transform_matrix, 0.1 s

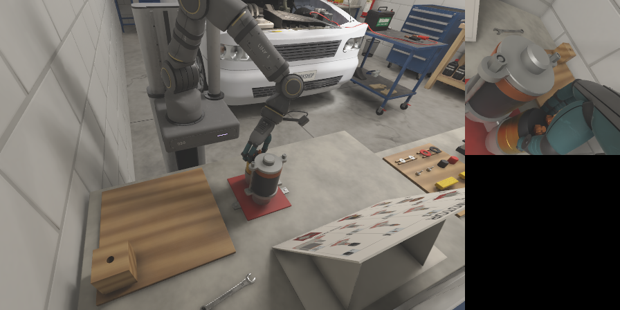R 384 146 944, -4 0 -100, 36 -93 -1, 39, tips 16 13 105, 13 65 105, 2 64 104. Base. Camera 799 -112 1379, -68 30 -67, 37 93 4
matrix: 0.933 0.356 -0.043 0.384 0.357 -0.934 -0.003 0.146 -0.041 -0.012 -0.999 0.944; gripper: 0.039; thumb: 0.016 0.013 0.105; index: 0.013 0.065 0.105; middle: 0.002 0.064 0.104
base: 0.000 0.000 0.000

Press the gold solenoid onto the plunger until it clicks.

matrix: 0.933 0.356 -0.045 0.384 0.356 -0.934 0.001 0.147 -0.042 -0.017 -0.999 0.949; gripper: 0.024; thumb: 0.018 0.060 0.083; index: 0.017 0.033 0.093; middle: 0.005 0.046 0.098
